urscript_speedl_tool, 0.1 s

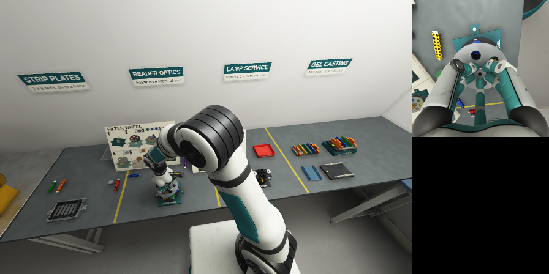R -211 736 361, 1 100 0, -84 1 -54, 19, tips 0 -18 146, 17 -5 147, 10 13 146, -10 14 146, -18 -6 146. Base. Head -8 45. Camera 1686, 0 71 71, 100 0 0

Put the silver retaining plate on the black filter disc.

speedl(in_tool([0.000, 0.000, 0.032, 0.00, 0.00, 0.00]), a=5)
rq_move(249)
set_thumb([0.000, 0.000, 0.000])
set_index([0.000, 0.000, 0.000])
set_middle([0.000, 0.000, 0.000])
set_ring([0.000, 0.000, 0.000])
set_little([0.000, 0.000, 0.000])
set_base([0.000, 0.000, 0.00])
set_head([0.00, 0.00])
